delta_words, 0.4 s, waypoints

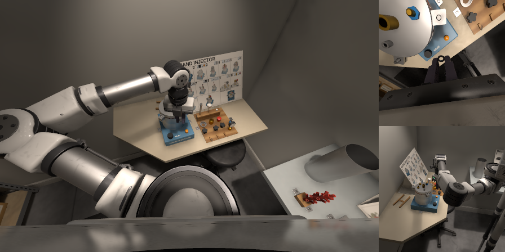R -39 446 346, 0 100 0, 99 0 -15, 15. Base. Head -1 55. Camera 623, 0 82 57, 100 0 0

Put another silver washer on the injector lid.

R left 77 up 27 away 22 cw 9 close 15 B500500500 E500500
